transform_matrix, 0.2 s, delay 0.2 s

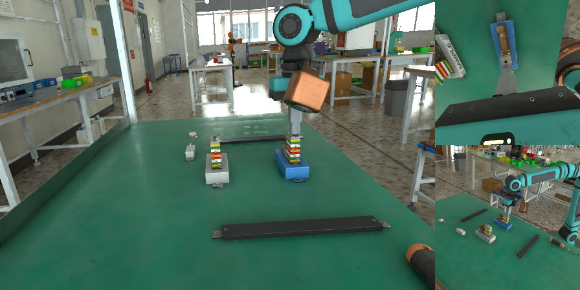R 659 -274 115, 0 0 -100, -97 -25 0, 0. Base. Camera 714 396 314, 18 -93 -33, -98 -17 -6
matrix: 0.251 -0.968 0.002 0.659 -0.968 -0.251 -0.002 -0.274 0.002 -0.002 -1.000 0.115; gripper: 0.000
base: 0.000 0.000 0.000

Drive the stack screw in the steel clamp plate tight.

matrix: 0.748 -0.664 0.003 0.658 -0.664 -0.748 0.001 -0.274 0.001 -0.003 -1.000 0.109
